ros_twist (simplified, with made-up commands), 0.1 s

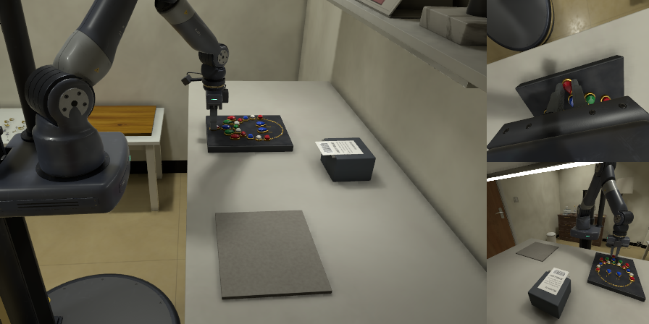R 411 300 864, 0 0 -100, 2 100 0, 17. Base. Camera 335 -870 1428, 13 85 -51, 99 -12 4

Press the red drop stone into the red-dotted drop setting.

twist: {linear: {x: 0.000, y: 0.000, z: 0.000}, angular: {x: 0.00, y: 0.00, z: 0.00}}
gripper: {position: 0.032}
cmd_vel: {linear: {x: 0.000, y: 0.000}, angular: {z: 0.00}}
